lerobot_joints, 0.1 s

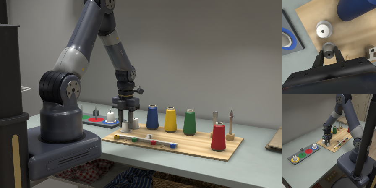R joints -10 43 103 0 35 -3, 445 66 39, -1 -1 -100, 22 -98 0, 35. Torso joints 462. Camera -758 -1106 544, 73 65 -21, 67 -74 0
{"j1.pos": -9.8, "j2.pos": 42.6, "j3.pos": 102.5, "j4.pos": -0.5, "j5.pos": 35.3, "j6.pos": -2.6, "grip.pos": 31, "t1.pos": 461.7}

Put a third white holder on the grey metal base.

{"j1.pos": -10.4, "j2.pos": 39.8, "j3.pos": 102.3, "j4.pos": -0.5, "j5.pos": 38.3, "j6.pos": -2.0, "grip.pos": 26, "t1.pos": 461.6}
